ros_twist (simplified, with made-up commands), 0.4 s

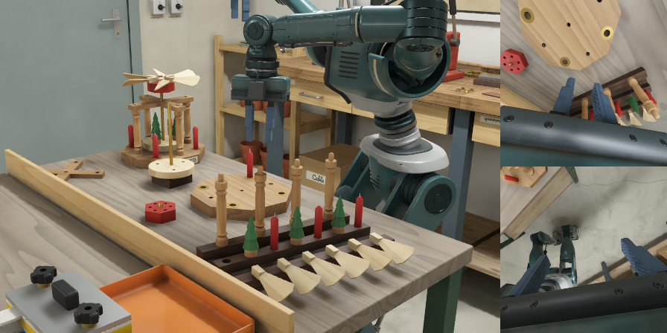R 304 -325 360, 0 0 -100, 0 -100 0, 110. L 437 306 172, 5 8 -100, -87 50 0, 28. Base. Camera 787 1428 500, -27 -91 -32, -96 28 1

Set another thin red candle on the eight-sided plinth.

right_twist: {linear: {x: 0.000, y: 0.000, z: 0.000}, angular: {x: 0.00, y: 0.00, z: 0.00}}
right_gripper: {position: 0.110}
left_twist: {linear: {x: 0.043, y: 0.248, z: 0.076}, angular: {x: -0.10, y: 0.06, z: 0.00}}
left_gripper: {position: 0.028}
cmd_vel: {linear: {x: 0.000, y: 0.000}, angular: {z: 0.000}}
